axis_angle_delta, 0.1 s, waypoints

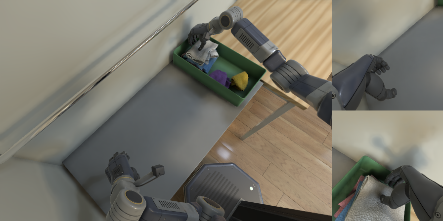R 657 -394 80, 1 5 -100, 100 0 1, 33, tips 15 22 124, 21 70 125, 4 70 125, -12 70 122, -27 73 109. L 461 214 130, -2 -10 -99, -98 18 0, 56, tips 14 -12 124, 21 -82 125, 4 -82 125, -13 -83 122, -28 -85 110. Camera 315 171 775, 28 -28 -92, -74 -67 -3

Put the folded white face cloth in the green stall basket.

right position: -0.1 0.0 0.9; rotation: 0.02 -1.00 0.00 4.7; gripper: 4.1; thumb: 0.0 -0.4 0.0; index: 0.0 0.5 0.0; middle: 0.0 0.5 0.0; ring: 0.0 0.5 0.0; little: 0.0 0.5 0.0
left position: 0.0 0.0 0.0; rotation: -1.00 0.04 -0.01 0.1; gripper: 5.6; thumb: 0.0 0.0 0.0; index: 0.0 0.0 0.0; middle: 0.0 0.0 0.0; ring: 0.0 0.0 0.0; little: 0.0 0.0 0.0
